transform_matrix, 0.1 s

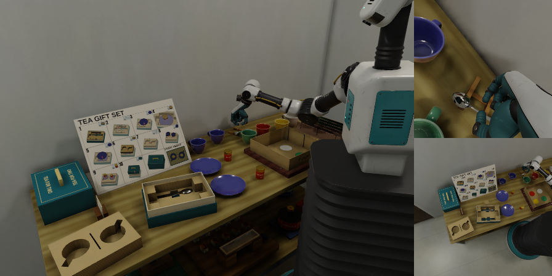R 481 -540 51, -24 13 -96, 87 -41 -27, 6, tips 18 32 106, 18 63 108, 6 43 74, -10 40 66, -21 39 59. Base. Camera 289 892 673, 23 -87 -43, -97 -25 -3
matrix: 0.428 0.872 -0.237 0.481 0.904 -0.408 0.129 -0.540 0.016 -0.269 -0.963 0.051; gripper: 0.006; thumb: 0.018 0.032 0.106; index: 0.018 0.063 0.108; middle: 0.006 0.043 0.074; ring: -0.010 0.040 0.066; little: -0.021 0.039 0.059
base: 0.000 0.000 0.000

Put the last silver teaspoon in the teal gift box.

matrix: 0.385 0.878 -0.284 0.486 0.923 -0.367 0.116 -0.536 -0.002 -0.307 -0.952 0.066; gripper: 0.007
